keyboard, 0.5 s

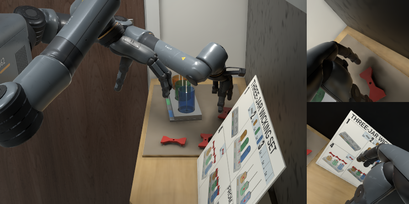R -46 469 1043, 0 100 0, 99 0 -13, 96, tips 17 -13 122, 29 106 123, 6 107 125, -18 107 121. L 201 696 1404, 0 100 0, -32 0 -95, 51, tips 17 -1 124, 28 -92 125, 6 -44 75, -13 -40 67. Base. Camera 753, -2 44 90, 100 4 0

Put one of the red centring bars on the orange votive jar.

L> d2 f10 s3 z2
